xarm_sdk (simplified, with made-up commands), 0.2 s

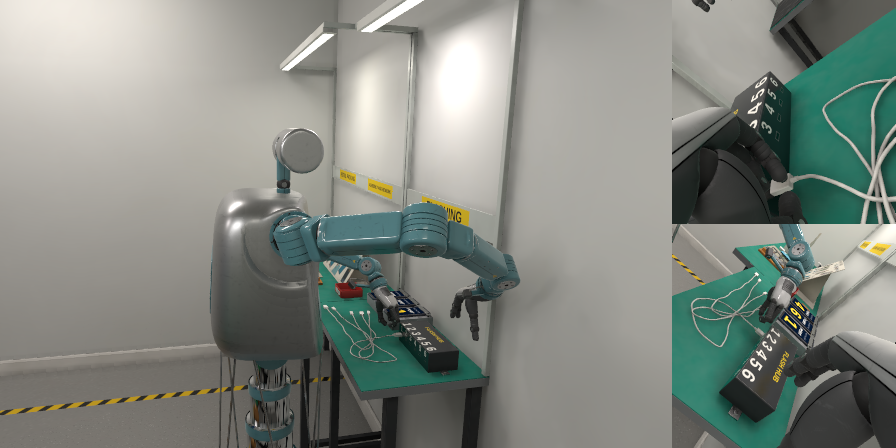R 492 -231 211, 0 12 -99, 1 99 12, 96, tips 15 -12 123, 21 106 124, 4 106 125. L 419 146 49, 4 -12 -99, -38 92 -13, 4, tips 17 -33 107, 18 -61 108, 6 -44 74. Base. Camera -129 -1305 706, 23 95 -19, 97 -23 2
right.set_servo_cartesian([492.0, -230.5, 210.9, 173.3, 0.1, 179.4])
right.set_gripper_position(850)
right.move_thumb(15.0, -12.0, 123.1)
right.move_index(21.2, 105.6, 124.2)
right.move_middle(4.0, 106.3, 125.3)
left.set_servo_cartesian([419.3, 145.8, 48.7, -172.6, -0.7, -157.5])
left.set_gripper_position(39)
left.move_thumb(17.4, -33.2, 106.7)
left.move_index(17.9, -61.4, 107.7)
left.move_middle(6.5, -43.7, 73.6)
base.move(0.0, 0.0, 0.0)

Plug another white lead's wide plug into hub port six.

right.set_servo_cartesian([492.0, -230.3, 210.9, 173.4, 0.1, 179.4])
left.set_servo_cartesian([415.5, 189.1, 52.7, -173.3, -1.0, -148.0])
left.move_thumb(17.4, -33.3, 106.7)
left.move_index(17.9, -61.9, 108.1)
left.move_middle(6.4, -43.8, 73.9)
base.move(-0.1, 0.0, 0.0)
